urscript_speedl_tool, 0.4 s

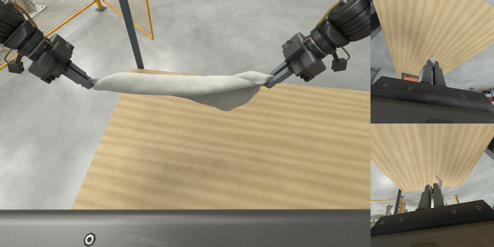R 238 373 372, -50 87 0, 1 0 -100, 7. L -274 374 369, 50 87 1, -1 0 100, 5. Base. Head 0 58. Camera 733, 0 85 53, 100 0 0

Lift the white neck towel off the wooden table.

speedl(in_tool([-0.039, 0.002, -0.070, 0.00, 0.00, 0.00]), a=5) # right
rq_move(237) # right
speedl(in_tool([-0.042, 0.000, -0.070, 0.00, 0.00, 0.00]), a=5) # left
rq_move(255) # left
set_base([0.000, 0.000, 0.000])
set_head([0.00, 0.00])
